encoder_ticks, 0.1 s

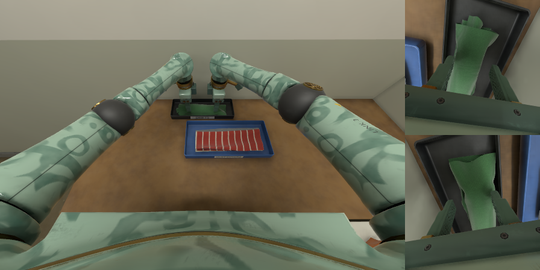R joints 81 3 -82 42 99 -92 -24, 625 -62 62, 9 3 -100, -100 -2 -9, 60. L joints 71 1 -56 44 80 -104 -23, 625 68 62, 9 -4 -100, 100 1 9, 59. Torso joints 324. Base. Head 0 58. Camera 141 0 545, 53 0 -85, 0 -100 0
2965,2079,1118,2530,3170,999,1774,60,2860,2055,1416,2545,2955,865,1788,59,324,0,0,2048,2049,2708

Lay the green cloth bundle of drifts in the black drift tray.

2974,2133,1107,2657,3151,993,1851,66,2840,2098,1415,2670,2959,825,1861,65,324,0,0,2048,2050,2707
